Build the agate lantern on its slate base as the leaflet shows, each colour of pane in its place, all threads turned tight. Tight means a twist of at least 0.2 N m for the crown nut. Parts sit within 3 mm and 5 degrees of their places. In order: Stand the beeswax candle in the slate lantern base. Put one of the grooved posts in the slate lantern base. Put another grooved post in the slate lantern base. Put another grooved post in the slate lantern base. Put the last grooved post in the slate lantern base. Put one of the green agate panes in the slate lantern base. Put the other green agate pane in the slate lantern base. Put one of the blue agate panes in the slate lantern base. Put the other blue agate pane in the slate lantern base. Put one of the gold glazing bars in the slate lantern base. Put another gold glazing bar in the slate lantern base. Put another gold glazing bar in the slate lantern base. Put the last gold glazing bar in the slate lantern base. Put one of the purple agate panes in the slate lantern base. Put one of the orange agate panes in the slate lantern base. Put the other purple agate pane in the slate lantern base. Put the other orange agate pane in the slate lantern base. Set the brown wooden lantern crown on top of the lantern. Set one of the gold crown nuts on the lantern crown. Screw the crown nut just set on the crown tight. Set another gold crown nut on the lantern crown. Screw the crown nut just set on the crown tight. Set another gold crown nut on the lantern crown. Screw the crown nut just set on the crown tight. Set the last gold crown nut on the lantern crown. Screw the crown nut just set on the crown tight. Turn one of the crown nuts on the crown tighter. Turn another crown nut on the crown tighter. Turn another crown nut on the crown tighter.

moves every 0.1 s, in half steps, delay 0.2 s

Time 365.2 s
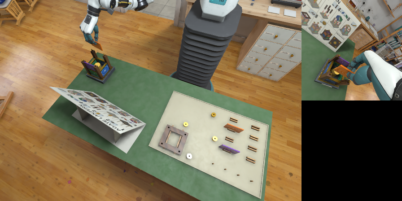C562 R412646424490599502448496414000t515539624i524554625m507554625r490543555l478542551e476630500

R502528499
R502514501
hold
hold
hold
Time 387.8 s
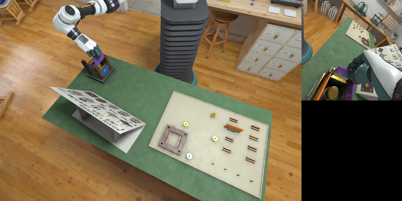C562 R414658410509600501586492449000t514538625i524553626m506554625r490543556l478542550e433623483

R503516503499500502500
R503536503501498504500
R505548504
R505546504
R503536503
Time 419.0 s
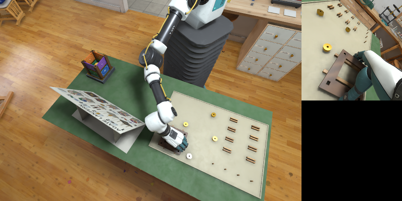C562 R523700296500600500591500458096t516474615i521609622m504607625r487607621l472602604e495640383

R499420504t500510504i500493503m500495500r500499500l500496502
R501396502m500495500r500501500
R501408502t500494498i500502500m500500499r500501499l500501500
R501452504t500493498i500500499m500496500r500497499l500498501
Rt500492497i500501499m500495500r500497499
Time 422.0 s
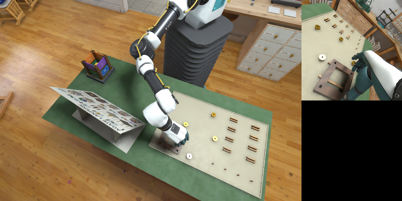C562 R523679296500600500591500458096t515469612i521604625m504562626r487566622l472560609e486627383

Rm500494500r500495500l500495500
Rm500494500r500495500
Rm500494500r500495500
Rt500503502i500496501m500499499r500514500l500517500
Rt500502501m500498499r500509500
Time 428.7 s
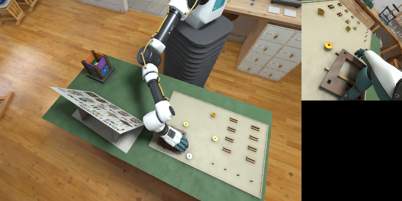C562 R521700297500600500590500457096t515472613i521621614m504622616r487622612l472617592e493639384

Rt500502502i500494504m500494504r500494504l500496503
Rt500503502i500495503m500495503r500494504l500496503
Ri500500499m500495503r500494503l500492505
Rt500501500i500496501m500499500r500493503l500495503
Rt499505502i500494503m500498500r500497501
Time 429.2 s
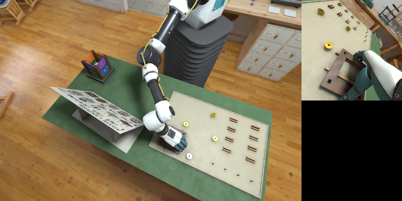C562 R521700297500600500590500457096t515475616i521614620m504613622r488613619l472609599e493639384

Rt498509503i500491504m500497500r500497501
Rt498513505i500490504m500496501r500497501
Rt498512504
R501490502t498511504m500495501
R501472502t498510503r501496501
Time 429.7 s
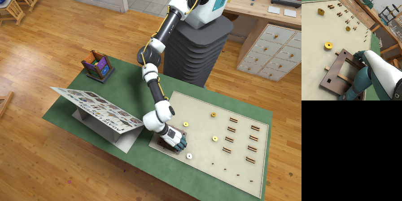C562 R521700297500600500590500457096t516478617i521613620m504612622r487612620l472603603e493638384

R501446502r501495501
R501418502
R501398502
R501386504t497509502i499489504r500497501
R501378504
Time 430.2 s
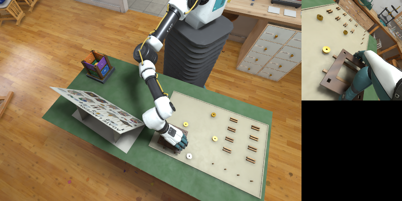C562 R521690297500600500590500457096t516478618i521613620m504613622r488612619l472603603e488632384

R501376502
R501392502t496508502i500488504r501496501
R501416502
R501444504
hold
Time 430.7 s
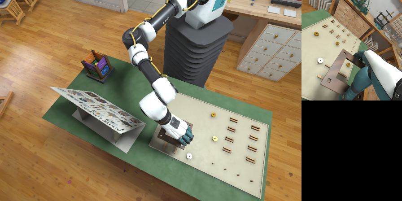C562 R521661297500600500590500457096t516479618i521614620m504613622r487613619l472603603e479611383

hold
hold
R501496502t498507502m501494501
hold
R501496504
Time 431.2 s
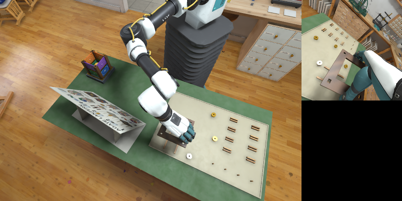C562 R521654297500600500590500457096t515478618i521613620m504613622r488613618l472603603e478607382

hold
hold
B500500498
B498500491
B496501481
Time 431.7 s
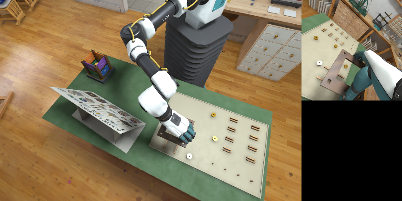C562 R521654297500600500590500457096t515478618i522613620m505613622r488613619l472603603e478607382

B495501470
B493501461
Rt499507502i499489504r500496501 B491502452
B490502444
B489502437
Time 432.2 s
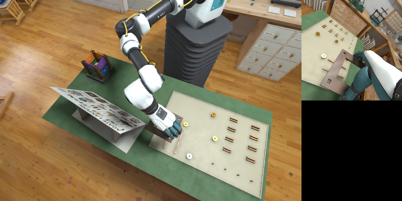C562 R506654304500600500586500450096t515478618i522613620m505613622r488613619l472603603e470607393

B488503430
B487503426
B487503422
B486503420
B486503419
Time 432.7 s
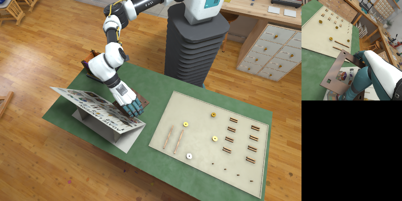C562 R466654331500600500572500430096t515478618i521613621m505612622r488612618l472603603e454607426

B487503422
B487503422
B487503426
B488503432
B489503437
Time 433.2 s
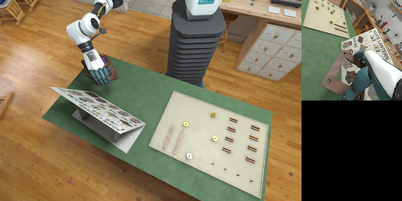C562 R429654377500600500548500412096t515478618i521613621m505612622r488612618l472603603e445607471

B490502444
B491501451
B493501461
B495501471
B497501481
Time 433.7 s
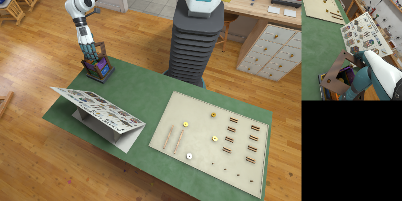C562 R410654418500600500527500404096t515478618i521613621m505612622r488612618l472603603e447607506

B499501491
hold
hold
hold
hold
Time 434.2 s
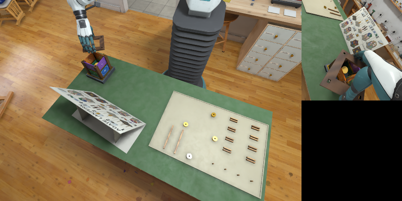C562 R407654429500600500520500402096t515478618i521613621m505612622r488612618l472603603e449607515

hold
R504494489500514500500
R501492475501528498500
R500492460499542498500
R498494451499552498500
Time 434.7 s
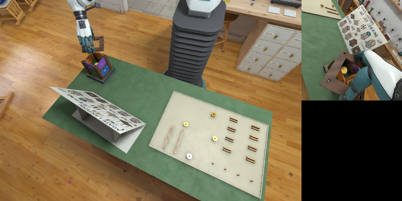C562 R407654427500600500514500401096t515478618i521613621m505612622r488612618l472603603e449608515

R497500447499558496500
R497508449499556496500
R498526458499546498500
R499540470500532500500
R500540485499516502500
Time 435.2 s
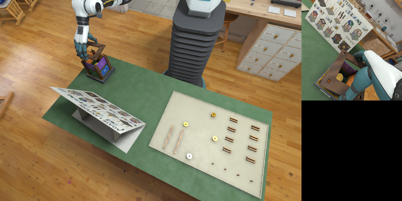C562 R406655415504600499467500406096t515478618i521613621m505612622r488612618l472603602e452625505

R503528497
R503514503
R503502503500500500500
hold
hold
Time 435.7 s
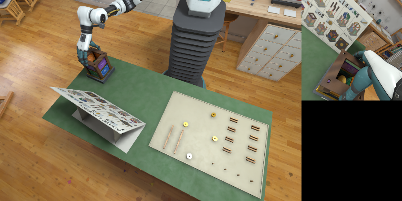C562 R405663412504600498457500410096t515478618i521613621m505612622r488612618l472603603e456635500

R496496511500502500500
R491496522499504498500
R492496520
hold
hold
hold
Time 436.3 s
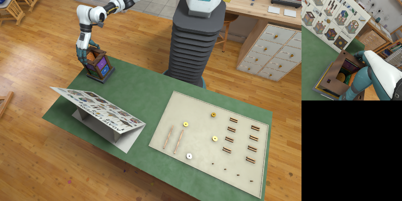C562 R403663415505600497455500411096t515478618i521613621m505612622r488612618l472603602e455632504

hold
hold
R502498501
R501502502
R504504501t499507502i499490503m500494501r500496502
R504504501
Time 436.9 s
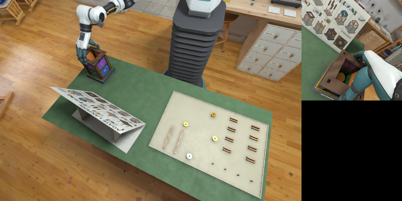C562 R403663415505600497455500411096t515478618i521613621m505612622r488612618l472603603e455632504

R504504501
R502504501m500494502r500495502
R502502501
hold
hold
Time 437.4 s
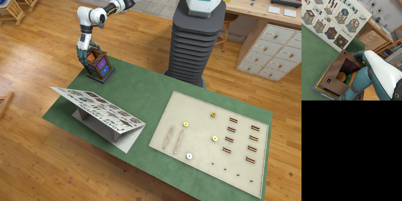C562 R403666415505600497455500411096t516477617i521612620m504612622r487612619l472603602e455633504

hold
R504494501501500502500
R504494501502498507500
R504496501502498507500t497507503r501494502
R502500501
R502506501
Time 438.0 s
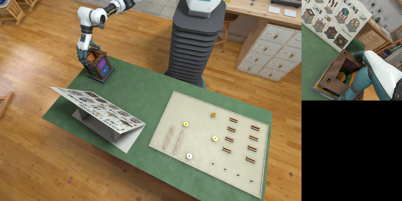C562 R403666415503600498456500410096t516477617i521612620m504612623r487611619l472603602e456633504

R504508501
R504506501t496508502i500491504m501495501
R504506501
R502504501
hold
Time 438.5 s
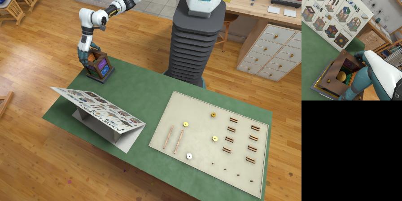C562 R403668415502600499456499410096t516477618i521612621m504611623r488611620l472603602e456634504

hold
Rt499504502i500495502m500498501r500497501
Rt501500500i500499500m500499500r500499500
Rt499498499i500502499m500502499r500502499l500502499
Rt500496497i500504497m500504497r500504497l500505497
R504498501t500493494i500510492m500508494r500512492l500509494
Rt501494494m500508494r500509494l501508494
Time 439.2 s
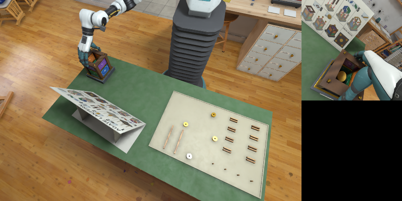C562 R403669415502600499456499410096t516475617i521613620m504612623r488612619l472604602e456635503

Rt499500499i500505496r500506495l501506495
Rt499504502r500501499l500505495
Ri500498501l499505496
Rl499504497
R502480501i500499501l499504497
